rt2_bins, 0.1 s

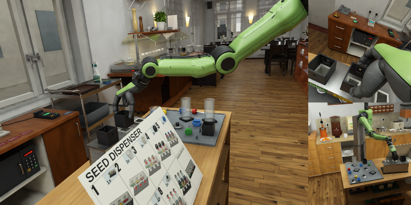R 710 -408 211, 20 15 -97, 63 -78 1, 51, tips 15 13 124, 23 79 125, 6 79 125, -10 43 56. Base. Camera 833 434 519, -28 -91 -30, -95 31 -8

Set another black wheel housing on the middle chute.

0 128 127 126 128 128 128 159 128 128 128 128 128 128 128 128 128 128 128 128 128 128 128
